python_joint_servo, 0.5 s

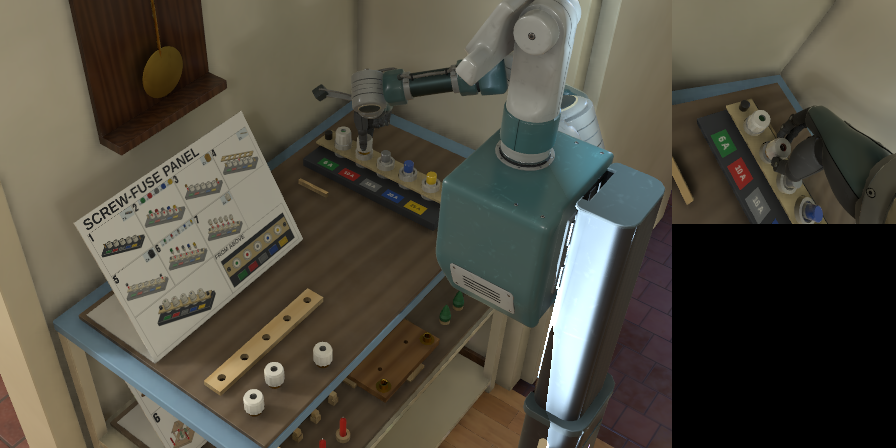R joints 63 55 -82 85 38 -79 100, 594 -375 104, 1 1 -100, 49 -87 0, 28, tips 15 25 124, 23 68 125, 6 68 124, -10 42 56, -22 41 51. Torso joints 759. Base. Camera -354 931 1309, 46 -58 -67, -79 -62 0
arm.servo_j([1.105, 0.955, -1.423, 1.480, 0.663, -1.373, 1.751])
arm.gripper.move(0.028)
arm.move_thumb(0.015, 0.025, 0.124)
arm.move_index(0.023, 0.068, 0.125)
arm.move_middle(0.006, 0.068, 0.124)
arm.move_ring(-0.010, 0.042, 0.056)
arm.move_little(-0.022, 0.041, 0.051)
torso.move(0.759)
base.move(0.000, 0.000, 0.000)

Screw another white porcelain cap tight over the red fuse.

arm.servo_j([1.130, 0.607, -1.252, 0.913, 0.801, -1.866, 2.343])
arm.gripper.move(0.013)
arm.move_thumb(0.017, 0.044, 0.119)
arm.move_index(0.022, 0.060, 0.123)
arm.move_middle(0.006, 0.060, 0.122)
arm.move_ring(-0.010, 0.042, 0.057)
arm.move_little(-0.021, 0.040, 0.052)
